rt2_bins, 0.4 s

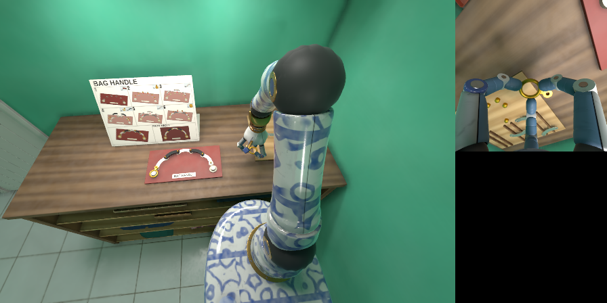R 443 -10 69, 0 0 -100, 90 44 0, 31, tips 0 -25 132, 19 10 132, -20 12 131. Base. Head -6 56. Camera 11 144 711, 56 -6 -82, -10 -99 0

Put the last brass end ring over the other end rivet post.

0 110 205 128 129 129 71 226 128 128 128 128 128 128 128 128 128 128 128 128 128 128
